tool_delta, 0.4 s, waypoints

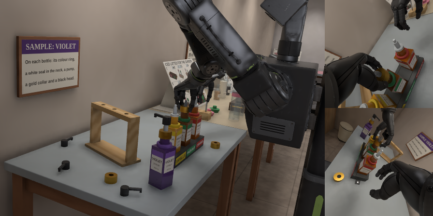R 196 277 1327, 0 100 0, -77 0 -63, 37, tips 13 15 104, 20 64 105, 5 64 105, -9 34 56, -18 33 50. L 108 273 1148, 1 100 0, 62 -1 -78, 35, tips 13 -15 105, 20 -63 105, 5 -63 105, -8 -34 49, -18 -33 45. Base. Camera 1249, 2 24 97, 100 -9 0

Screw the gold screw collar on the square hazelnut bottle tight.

R500499500500500500501t500500500i500501499r500500500l500500500 L501499500501500382508t499504500i500496500m500496500r500501503l500500503 B500500500
